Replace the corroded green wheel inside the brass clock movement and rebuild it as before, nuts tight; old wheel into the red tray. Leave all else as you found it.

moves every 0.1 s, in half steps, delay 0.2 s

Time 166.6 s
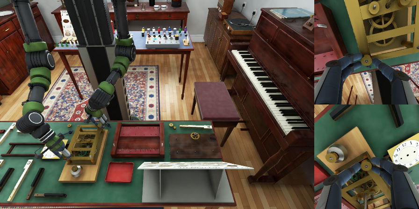C546 R387684351499600501416498554024t500478645i512520646m488519647e354607440 L419683398500600499409501542023t500522646i512481646m488481647e456614476

R503500500497566498500 L500500503502564501500t500495500m500505500
R503500500i500495500 L500500503t500495500m500505500
R502500501497510500500i500495500m500495500 Lt500500499i500504500m500500499
R500500503499482502500i500495500m500499499 L499502502501482498500t500497499i500501500m500502499
R503500502500444500500t500503499i500499499m500497498 L500502500501446498500t500493497i500504498m500506498
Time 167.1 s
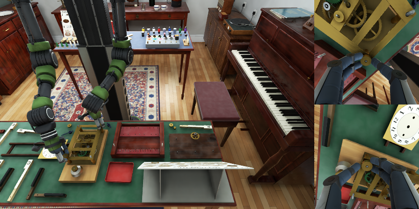C546 R387683350500600500456500590023t500477645i512517646m488517647e355609447 L419683399499600500443500582018t500518646i512483647m488483647e453614466

R502502501500410500500t500506498i500497498m500495498 L500502500500412500500t500489496i500506497m500509497
R502502501500384500500t500510497i500494497m500493497 L500502500500386500500i500507497
R503500500498368499500 L500500500500370500500i500506498
R503500500500358497500m500494498 L500500500500360500500
R502500501500352497500m500495499 L500500500497356500500
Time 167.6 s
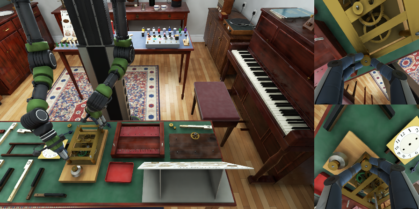C546 R387684351498600501420498560016t500480644i512513645m488513645e354608444 L418683398500600500413500549015t500517645i512485646m488485646e455614471

R503500502500352497500 L500500500497354500500m500506499
R503500502500352497500 L503500500497356500500
R502500504502360497500m500494498 L503500500497362500500
R502498504502370497500t500504499i500498499m500497499 L503500500496372502500
R502498504503398500500t500502500i500499500m500498500 L500500500496398502500t500495499i500502500m500503499
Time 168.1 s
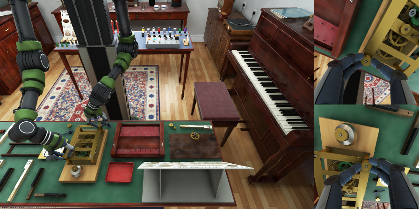C546 R387684351499600499406499465015t500481644i512513645m488513646e355600427 L419683398502600501411502454015t500518645i512485646m488486646e459614486

R502498504503436500500t500501500i500499500m500500501 Lt500499500i500499500m500499500
R502500504t500499500i500501500m500501500 Lt500501500i500498500m500498500
R502500504500490500500t500498500m500501500 L502500501497490500500t500503500i500497500m500497500
Ri500500499m500501499 Li500497500
R502502501t500499500
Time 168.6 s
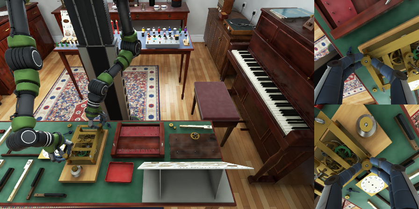C546 R388683351500600500438500421018t500480644i512516646m488515647e360588412 L419683398500600501447501415018t500519645i512484646m488484647e462613490

Rt500502500
Ri500498499 Li500499500m500497500
R502502501500502500500 L499502502500502500500i500499500
R502500501500512500500i500497499m500499499 L499502502498512499500t500501500i500499500
R503500500500526500500 L498502503500526500500i500499500
R501502498500554500500 L498502503500552500500
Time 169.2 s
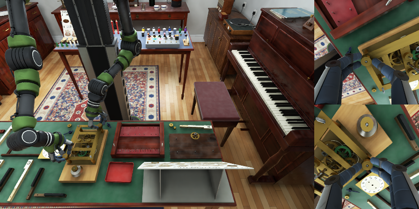C546 R388683351500600500438500422019t500481644i512517646m488516646e360588412 L419683398500600500447500415023t500521645i512481646m488480647e463613491

R501500498500580500500i500497499m500498500 L499502502500580500500
R500502500498608499500 L499502502500608500500i500499500
R500500503498628499500m500497500 L499500502499626502500
R500500503498640499500t500501499 L499500502499638502500
R500500503500646497500t500502499i500499500 L497498500498644503500
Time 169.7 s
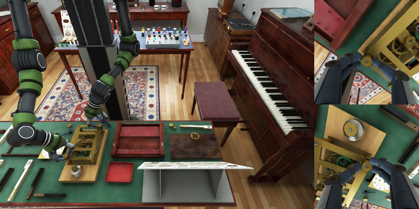C546 R388683351499600500409499458018t500480645i512515645m488517646e357596421 L419683398501600501415502448025t500522645i512480646m488479647e461613489

R500500503500648497500m500497499 L497500500500646503500
R502500501498646499500m500496499 L499500502500644503500
R502500501497638498500 L500500503502636501500
R502500501496630499500t500503499i500499500m500497499 L500500503502628501500
R503500500496604499500t500501500i500500501m500498499 L500500503503602500500t500495500i500504500m500505500
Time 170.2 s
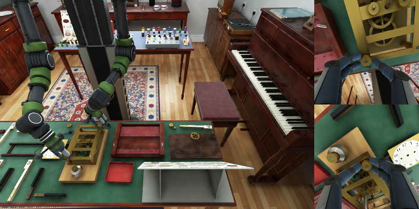C546 R388683351499600502416498554018t500480644i512515645m488515646e354607440 L418683398500600499409501542025t500522645i512479646m488479647e456614476

R501500498496566499500t500504499i500498500m500497499 L500500503503564500500
R501500498t500506499i500496499m500496499 Lm500505500
R501500498497510500500t500504499 Lt500501500i500504500m500506500
R500502500499482502500 L500502500500482500500t500497499i500501500m500502499
R502502501500444500500m500494498 L500502500500446500500t500494498i500504499m500505498
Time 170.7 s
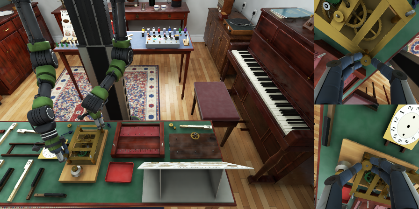C546 R388683351500600500456500590018t500481644i512516646m488516646e355609447 L419683399500600500444500583019t500519646i512482646m488483647e453614466

R502502501500410500500t500504499i500495498 L499502502500412500500t500489496i500506498m500506497
R502500501500384500500t500505498i500494498m500494498 L499502502500386500500m500507497
R502500501498368499500i500495498m500496498 L498502499500370500500i500506498m500507497
R502500501500358497500t500504499i500496499m500497499 L500502500499360502500
R502500501500352497500 L500500500499356502500
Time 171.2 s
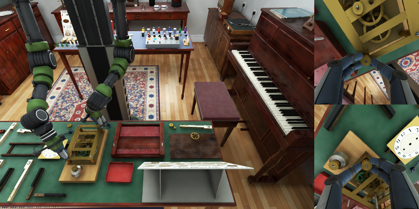C546 R388683351499600501420499560017t500480644i512515646m488514646e354608444 L418683398501600500413500549017t500518645i512484646m488484646e455614471

R503500500500352497500t500505499 L500500500497354500500m500507498
R502500501500352497500t500506498i500494498m500497499 L501500498497356500500
R502500501501360498500t500507498i500493497m500496499 L503502500497364500500
R502500501501370498500t500506498 L503502500497374500500
R500498503503396500500t500507498i500492497m500495499 L502500501496400502500
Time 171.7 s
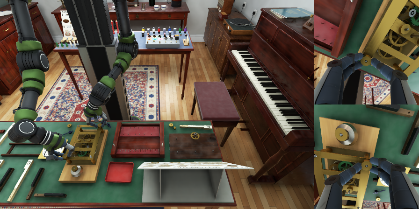C546 R388683351499600499406499465017t500481644i512516646m488514646e355600427 L418683398501600501411502454017t500518645i512484646m488484646e459614486

L500500500496438502500
R500500503502488501500t500503499i500496499m500497499 L502502501497490500500t500495499i500502499m500503499
R502500501499544502500t500499500i500499500m500500499 L500502503498544499500t500501500i500501500m500501500
R502500501499586502500t500498500i500501500m500501500 L500502503498584499500t500502500i500499500m500499500
R502500501500616500500t500498500i500502500m500501500 L500502503498614499500t500503500i500498500m500497500
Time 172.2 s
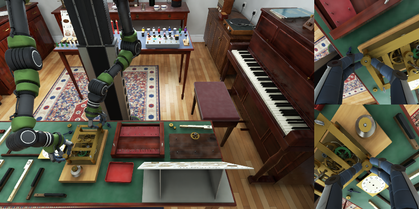C546 R388683351500600500434501425016t500481644i512515646m488514646e359589413 L418683398500600501443501418017t500518645i512484646m488484647e462613490

R502500501500632500500 L499500502499632502500
R502502501500642500500 L497500500500640503500i500498500
R502502501498646499500t500502500 L496498499499644504500
R502500501497648498500m500499499 L497500500500646503500
R500500503497646498500 L499500502500644503500t500499500i500499500m500499500
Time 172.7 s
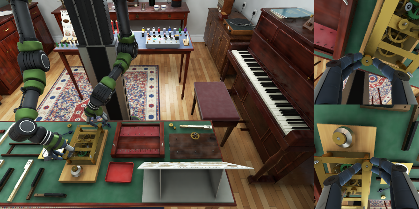C546 R388683351499600500401499486021t500479644i512517646m488517646e355601429 L419683398502600500404502474023t500522645i512482646m488481647e459614485

R500500500497638498500 L500500503502638501500i500499500
R502500501497630498500 L500500503502628501500i500498500m500499500
R501500498497602498500t500498501i500496501m500497501 L500500503502602501500t500495500i500504500m500505500
R503500500497564498500 L499500502502564501500
Rm500502501 Lt500495500m500505500
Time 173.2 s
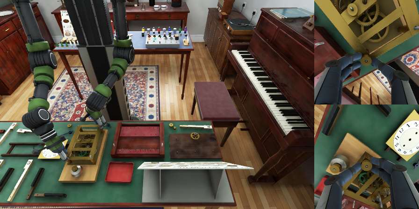C546 R388683351499600501439499580020t500480645i512517646m488516646e354608445 L419683398500600499429501570023t500521645i512480646m488480647e454614470

Rt500501500i500499500m500499500 Lt500501500i500499500m500505500
R502500501500482500500t500504498i500496498m500496498 L499502502501482498500t500497499i500502499m500503499
R502502501500446500500t500508497i500494497m500492497 L500502500501446498500t500493497i500505498m500506497
R502502501500412500500t500509497i500492497m500491497 L500502500500412500500
R502500501500384500500 L500502500500386500500m500505498
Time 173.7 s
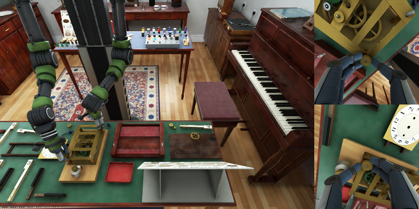C546 R388683351500600500452500588018t500480645i512515647m488517647e355609447 L418683398500600500440500580017t500518646i512483646m488484647e453614466

R502500501498368499500 L499500502500370500500
R503500502498358499500 L500500500500360500500
R503500502500352497500m500494498 L500500500499356502500t500492497i500505499m500506498
R503500502500352497500 L500500500497354500500t500491497m500507498
R500500503500352497500 L502500501497356500500t500490497i500506499
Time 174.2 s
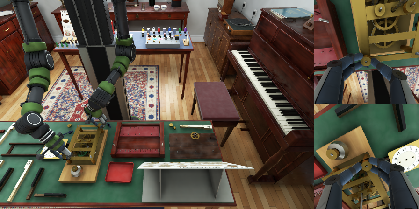C546 R388683351498600500403499525016t500481644i512514646m488515646e354606439 L418683398501600501401501512016t500517645i512484646m488485646e456614477

R502500504501360498500 L502502501497364500500
R502500504501370498500 L502502501496374502500
R502498504503398500500 L500500500496400502500i500505498
R502498504503436500500 L500500500496438502500
R500500503501490498500t500504499i500497499m500497499 L500502503497490500500t500495498i500502499m500503499
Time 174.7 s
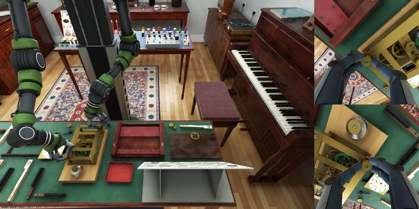C546 R388683351500600499424499435016t500481644i512514646m488515646e357594419 L419683398501600502432502427015t500517645i512485646m488485646e461613489

R500500503500544500500t500499500i500499500m500499500 L500502503498544499500t500501500i500501500m500501500
R502500501500586500500t500498500i500501500m500501500 L500502503498584499500t500502500i500499500m500499500
R502500501500616500500t500497500i500502500m500502500 L499502504498614499500t500503500i500497500m500497500
R502500501500634500500 L498500503499630502500t500503500i500496500m500496500
R502500501500644497500t500499500 L496500502500640503500
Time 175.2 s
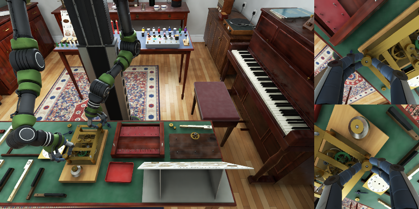C546 R388683351499600500418499443019t500480644i512515647m488517647e358593417 L419683398501600501425501434018t500520646i512484646m488484647e462613490

R500500503500648497500t500502500i500501500 L497500500499644504500
R500500500497648498500 L498500499500646503500t500499500m500498500
R500500500497646498500 L499500502500644503500i500499500
R501498498497638498500 L500500500502636501500
R501498498497630498500 L499500502502628501500
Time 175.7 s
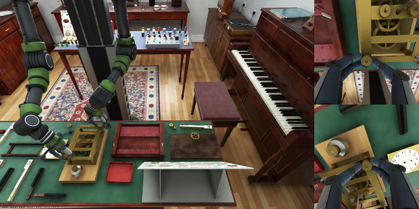C546 R388683351498600501407498536021t500480645i512517647m488518647e354605437 L419683399501600499403501523024t500522646i512480646m488480647e457614479

R501498498497604498500t500498501i500494500m500495500 L499500502502602501500t500495500i500504500m500505500
R503500500496566499500 L499500502502564501500
Rm500495500 Lt500495500i500504500m500505500
R503500500497510500500t500502500i500498499m500499499 Lt500499500i500504500m500501500
R502500501500482500500t500506498i500496498m500496498 L500502503501482498500t500499499i500500501m500502499
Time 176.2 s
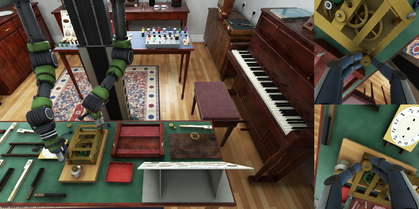C546 R387683351500600501452499588020t500478645i512514647m488516647e355609446 L418683398499600500440500580019t500519646i512482646m488482647e453614466

R503502502500444500500t500509497i500494497m500494497 L500502500501446498500t500495498i500503499m500505498
R503500502500410500500t500509497i500492497m500492497 L500502500500412500500t500491497i500505498m500508497
R503500502500384500500t500507498m500494498 L500502500498386499500t500489496i500507497m500509497
R503500502500368497500t500505499i500494498m500496499 L499500502498370499500t500491497i500505498m500506498
R503500502500358497500i500495498 L500500500499360502500t500490496i500505498m500506498
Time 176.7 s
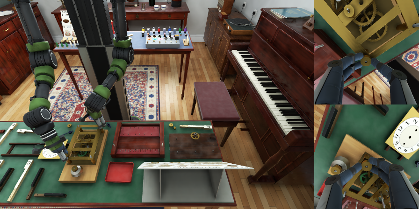C546 R387683351498600500432499573015t500481645i512513647m488514646e354609446 L418683398500600500422500563016t500517645i512484646m488484646e454614468

R503500502500352497500t500506498 L500500500499356502500m500507498
R503500502500352497500t500506498 L502500501499354502500i500506498
R503500502501354498500 L502500501497356500500
R502500504502362497500 L502500501497364500500
R502498504501370498500 L502500501497374500500
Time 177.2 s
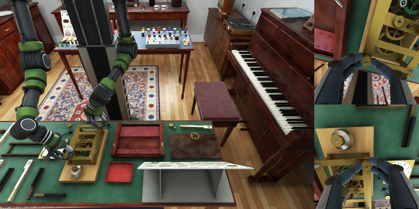C546 R388683351499600499401499485015t500481645i512513646m488514646e355603431 L418683398501600501404502472015t500517645i512485646m488485646e458614483

R502498504501396498500t500503499i500497499m500498499 L502500501496400502500t500495498i500502499m500503499
R502498504501436498500t500499500i500499500m500499500 L500500500496438502500t500499500i500499500m500499500
Rt500498500i500501500m500501500 Lt500501500i500498500m500498500
Rt500497500i500502500m500503500 Lt500503500i500497500m500497500
Rt500497500i500502500 Lt500503500i500497500
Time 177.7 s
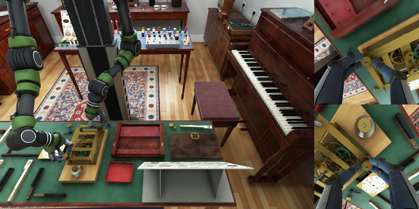C546 R388683351500600499436500423017t500480645i512514647m488515646e359590414 L419683398500600501445501416017t500518645i512484646m488484647e462613490

Rt500499500i500501499 L500500503498500499500m500498500
Rt500502500 Lm500498500
R500502500t500502500 Li500499500m500498500
Lt500501500i500499500
L499502502i500499500
Ri500499500
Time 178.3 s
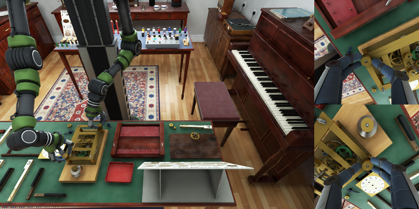C546 R388683351501600500438500421021t500480645i512517646m488518646e360588412 L419683398500600500447500415023t500521645i512481646m488480647e463613491

hold
Li500499500
L499502502
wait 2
R500502500500536500500 L499502502500534500500
R500502500500572500500 L499502502500570500500
R499502502500606500500 L499502502500604500500
R499500502500626500500i500501500m500501500 L496500502499624502500
R499500502500638500500 L496500502499638502500
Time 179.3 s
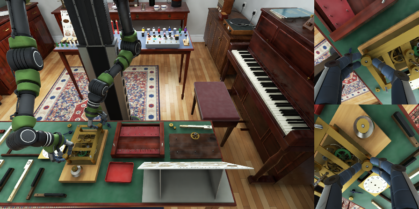C546 R388683351500600500427500431020t500480645i512517646m488518646e359591416 L419683398501600500436501423025t500522645i512479646m488480647e462613490

R500500503500644497500 L497500500499644502500
R502500501500646497500 L497500500500646503500
R502500501498646499500 L498500499500646503500
R502500501498642499500t500501500 L499500502500622503500t500495500i500504500m500505500
R502500501497634498500 L499500502502578501500
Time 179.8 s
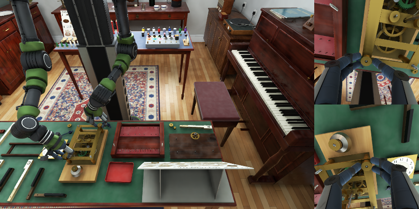C546 R388683351499600500401499517022t500479645i512517646m488519646e354604435 L418683398501600500400501503025t500522645i512479646m488480647e457614480

R503500500495620496500t500499500i500496500m500496500 L500500503502538501500i500504500m500505500
R503498500495584496500i500495500 Lt500495500i500504500m500501500
Rm500496500 L500502503500496500500t500501500i500504500
R503500500498518499500i500501500m500499500 L500502500500454500500t500498499i500501500m500503499
R502502501500498500500t500504499i500496498m500496499 L500502500500412500500t500493497i500505498m500507498
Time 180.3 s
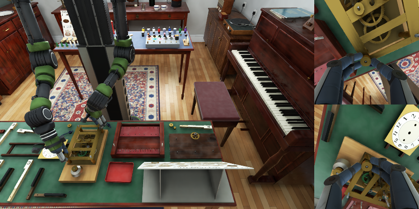C546 R387683351499600500449499586020t500479645i512516647m488517646e354609446 L418683398500600500416500555018t500518646i512483647m488483647e455614472

R502502501502464501500t500510497i500492497m500492497 L500502500500386500500t500489496i500506497m500510497
R503500502502428501500t500513496i500488496m500489496 L499500502500380500500t500489495i500507497m500510496
R503500502500396500500t500511496 L499500502500376500500t500488495i500507497m500510496
R503500502498374499500t500512496m500490497 L500500500499370502500t500487495i500508497m500511496
R503500502500366497500 L500500500499368502500
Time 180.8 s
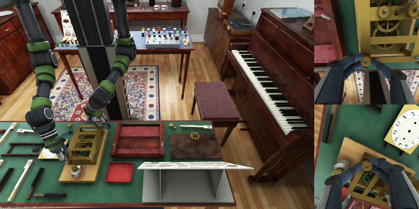C546 R387683351499600500443499582016t500481644i512514646m488515646e354609446 L418683398501600500400501506015t500516645i512485646m488484647e457614480

R503500502500368497500 L500500503497372500500
R503500502500374497500 L500500503497384500500
R502500504500370497500 L499500502496418502500
R502500504501364498500 L499500502496460502500t500490496i500506498m500508497
R501500506501366498500 L499500504497518500500t500497499i500502499m500503499
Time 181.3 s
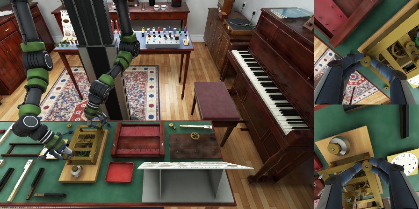C546 R388683351499600500401499510016t500481644i512514646m488515646e354604434 L418683398501600502432502427014t500516645i512485646m488485646e461613489

R501500506501372498500 L499500504498564499500t500501500i500499500m500499500
R501500506501398498500 L498500503498600499500t500502500i500498500m500498500
R499500504501436498500 L498500503500624500500t500502500i500497500m500496500
R499500504501494498500t500506498i500495498m500495498 L496500502499638502500m500497500
R500500503500558500500t500499500i500499500m500499500 L496500502500644503500
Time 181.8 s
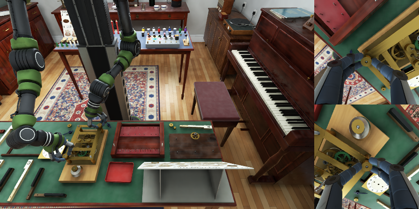C546 R388683351500600499429499430016t500481644i512514646m488515646e359591416 L419683398501600501425501433018t500519645i512484646m488484646e461613489

R500502503500606500500t500498500i500501500m500501500 L496500502499646504500
R500500503500634500500t500497500i500503500m500502500 L497498500500646503500
R500500503501646498500 L499500502500646503500i500499500m500499500
R502498501500650497500t500499500 L502500501502644501500
R503498500498652496500t500502500 L502500501502620501500t500496500i500498501m500505500
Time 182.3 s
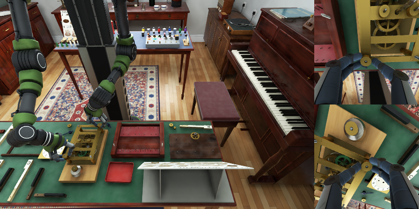C546 R388683351499600499415499448019t500480644i512515647m488517647e356597423 L418683398501600500401501514022t500520645i512482646m488481646e456614477

R503498500497650498500 L500500503503578500500m500505500
R501498498497644498500 Lt500496500
R501498498497634498500 Lt500499499i500501499m500502499
R501498498495620496500t500498501i500496500m500496500 L499502502500494500500t500494497i500506498m500506497
R503498500495584496500i500495500m500495500 L500502500500456500500t500489495i500510497m500510496
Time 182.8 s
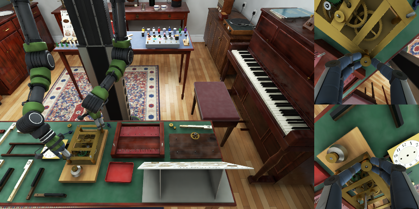C546 R387684351498600502416498553021t500479645i512517647m488518647e354607441 L418683399500600500443500582020t500518645i512480647m488482647e453614466

R503498500497548498500i500495500m500495500 L498500499500412500500t500488495i500510497m500511496
Ri500495500m500500499 L498500499500378500500t500493498i500504499m500508498
R503500500499500502500t500504499i500497499m500496498 L498498499500364500500
R502500501499464502500t500509497i500493497m500492497 L498498499499366502500
R502502501500428500500t500514495i500490495m500488496 L498500499499372502500
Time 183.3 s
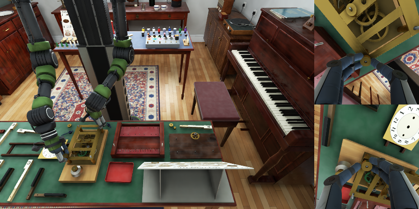C546 R387683351500600500456500590020t500478646i512514647m488517648e355609447 L418683398500600500418500557015t500516644i512484645m488484646e455614471

R502500501500394500500i500489495m500488496 L500500500499374502500
R503500500501374498500t500510497i500491497m500491497 L500500500497370500500
R503500500500366497500t500508498i500493498m500493498 L500500500497368500500
R504500501500368497500 L502500501497372500500t500490497i500505499m500508497
R503500502498372496500m500492497 L500500500497384500500t500489496i500506498m500509497
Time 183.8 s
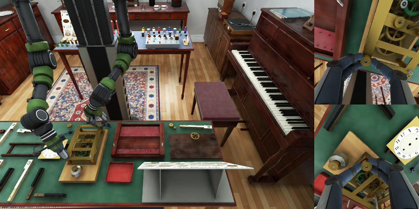C546 R387683351498600501420498560015t500481644i512512646m488514646e354608443 L418683398501600501404501471016t500517645i512484645m488484646e459614485

R503500502500370497500i500493497m500493497 L500498500496418502500t500487495i500507498m500510496
R503500502500364497500m500492497
R502500504501356498500 L499498502t500490496i500506498m500509497
R502500504501360498500t500509497i500492497m500491497 L499496502500494500500t500492498i500505499m500507498
R502500504503398500500t500510496i500491496m500490496 L499496502500498500500
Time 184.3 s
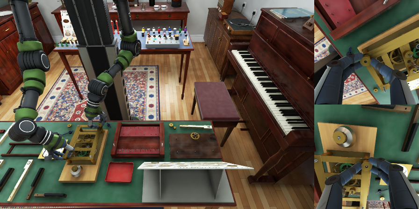C546 R388683351499600499403499474015t500481645i512513647m488514646e355600427 L418683398500600500446500416015t500516644i512484646m488484646e462613490

R502500504503450500500t500508497i500492497m500492497 Li500505498m500508497
R502500504500514500500t500503499i500497499m500497499 L500500503
R500500503500566500500t500499500i500501500m500501500
R500500503500600500500t500497500i500502500m500502500
R500500503500616500500t500496500i500503500m500502500
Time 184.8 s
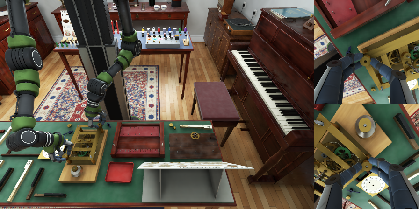C546 R388683351500600500434500425015t500482644i512513647m488515647e359589413 L418682397500600500448500415015t500516645i512483646m488484647e463613491

R500500503500620500500
R502502501498622499500t500499501m500501500
R500500500498622499500t500502500
R500500500498616499500t500502501i500495500m500495500
R502500501497584498500t500504501
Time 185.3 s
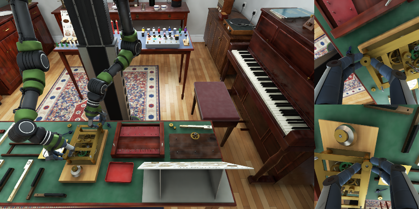C546 R388683351499600500401499487022t500478645i512517647m488518647e355601429 L418682398500600500448500415015t500516645i512484646m488484647e463613491

R503500500497548498500i500499500m500494500
Rt500501500i500498499m500498499
R502502501500498500500t500505497i500493497m500494497
R502502501500462500500t500510496i500489496m500490496
R500502503500426500500t500513494i500487495m500488495
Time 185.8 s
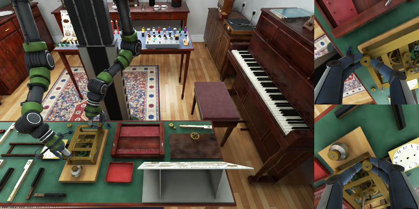C546 R388683351500600500408500540018t500480646i512516647m488516648e354607440 L418682398500600500448500415015t500516645i512484646m488484647e463613491

R500500503500398500500
R500500503500386500500t500510497i500490497m500491497
R500500503501382498500t500507498i500492497m500493498
R500500503501380498500
R502500504501380498500t500509497i500491497m500492497
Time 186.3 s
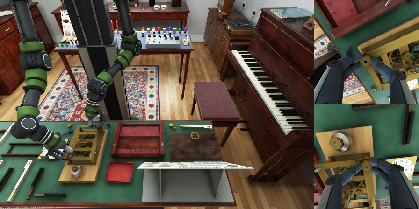C546 R388683351499600500400499495014t500482644i512514646m488514646e355602431 L418682398500600500448500415015t500516645i512484646m488484647e463613491

R502500504501386498500t500506498i500494498m500495498
R502500504501418498500t500502499i500498499m500498499
Rt500499500i500501500m500501500
Rt500498500i500502500m500502500
R500500503t500497500i500503500m500503500
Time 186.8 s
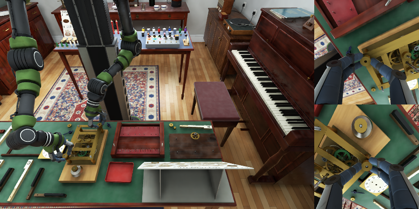C546 R388683351500600500433500426016t500481645i512514647m488514646e359590414 L418682398500600500448500415015t500516645i512484646m488484647e463613491

Rt500497500
Rt500499500
Rt500502500
Rt500502500
hold
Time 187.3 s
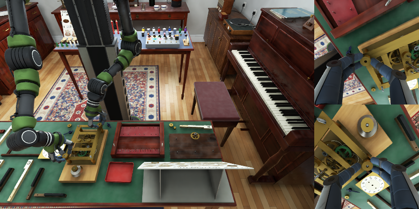C546 R388683351500600500439500421022t500479645i512518647m488518647e360588412 L418682398500600500448500415015t500516645i512484646m488484647e463613491

R499500502500506500500
R499502502500536500500
R500502500500570500500
R500502500500596500500i500501500m500502500
R500500500500608500500i500502500
R499500502498612499500m500502500
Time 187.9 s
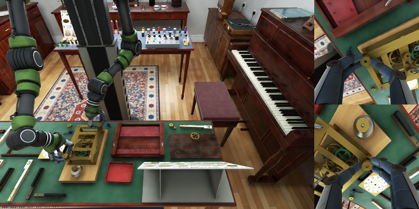C546 R388683351500600500427500431021t500480645i512518647m488518646e359591415 L418682398500600500448500415015t500516645i512484646m488484647e463613491

R500500503498608499500t500498501i500495500m500496500
R500500503500578497500
R502500501500544497500m500495500
Ri500499500m500495500
R502502501500498500500t500501500i500498499m500499500
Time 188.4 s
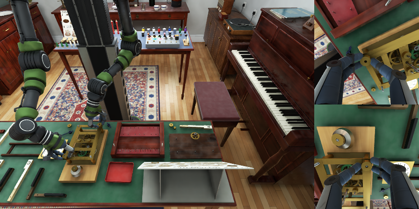C546 R388683351499600500400499491021t500479645i512517647m488518647e354602431 L418682398500600500448500415015t500516645i512484646m488484647e463613491

R502502504499464502500t500505498i500495498m500497498
R502502504499430502500t500510497i500492497m500493497
R502502504500404500500t500514495i500488496m500490496
R500500503500392500500t500510496i500490496m500492497
R500500503501388498500t500507498i500491497m500494498
